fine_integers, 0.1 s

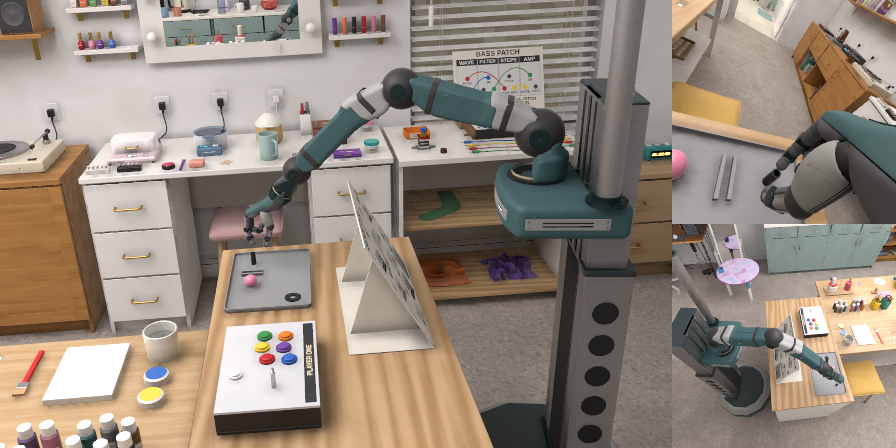R 778 -90 83, 4 14 -99, 94 -34 -1, 13, tips 15 27 124, 15 67 125, 6 43 75. Base. Camera 365 1611 899, 11 -91 -41, -99 -9 -5
77757,-9048,8292,-24906,-17534,-1640,1254,1523,2732,12404,1518,6650,12529,636,4322,7451,0,0,0

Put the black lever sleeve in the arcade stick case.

78542,-11457,8017,-25212,-17297,-1746,1270,1537,2719,12405,1454,6591,12532,644,4334,7432,-1,0,0
